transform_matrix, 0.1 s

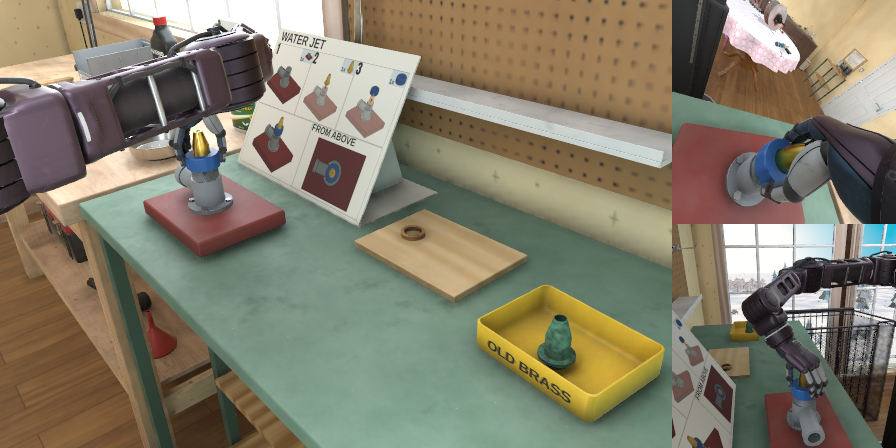R 537 9 124, 0 0 -100, -54 84 0, 51, tips 14 9 105, 18 73 105, 3 73 105, -10 68 102, -23 69 92. Base. Camera -213 -718 515, 75 47 -47, 50 -87 -7
matrix: -0.844 -0.536 0.001 0.537 -0.536 0.844 0.001 0.009 -0.001 0.001 -1.000 0.124; gripper: 0.051; thumb: 0.014 0.009 0.105; index: 0.018 0.073 0.105; middle: 0.003 0.073 0.105; ring: -0.010 0.068 0.102; little: -0.023 0.069 0.092
base: 0.000 0.000 0.000

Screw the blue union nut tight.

matrix: -0.947 -0.322 0.000 0.537 -0.322 0.947 0.002 0.010 -0.001 0.002 -1.000 0.124; gripper: 0.037; thumb: 0.016 0.044 0.096; index: 0.017 0.050 0.102; middle: 0.004 0.060 0.103; ring: -0.010 0.065 0.102; little: -0.023 0.066 0.092
